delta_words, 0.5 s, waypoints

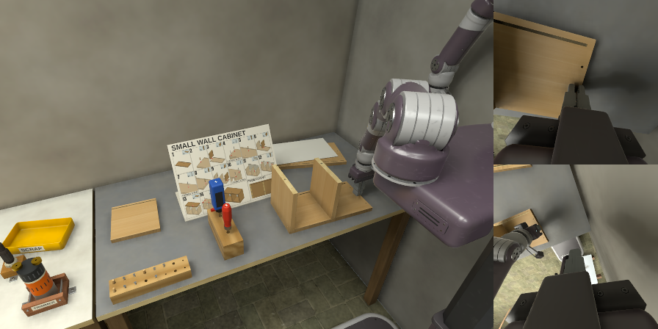R 637 536 1002, 0 100 0, 98 0 18, 0. L 447 826 980, 0 100 0, 93 0 37, 6. Base. Camera 1659, -1 57 82, 100 2 0

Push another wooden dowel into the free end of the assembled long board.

R down 1 away 3 tipaway 0 L down 1 away 1 tipaway 0 open 15 B500500500
